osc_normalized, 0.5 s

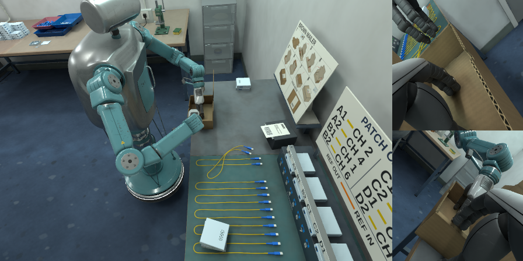R 378 -141 873, 1 28 -96, 3 96 28, 60, tips 15 9 124, 21 84 125, 4 85 125. L 403 23 817, 8 0 -100, -9 100 0, 72, tips 14 -5 125, 21 -92 125, 4 -94 125. Base. Camera 456 -878 1621, -7 68 -73, 100 2 -7

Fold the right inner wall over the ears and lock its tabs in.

[0.003, -0.017, -0.115, 0.000, 0.000, 0.000, -0.26, 0.000, 0.000, 0.000, 0.000, 0.000, 0.000, 0.000, 0.000, 0.000, 0.000, 0.000, 0.000, 0.000, 0.000, 0.000, -0.64, 0.000, 0.000, 0.000, 0.000, 0.000, 0.000, 0.000, 0.000, 0.000, 0.000, 0.000, 0.000]
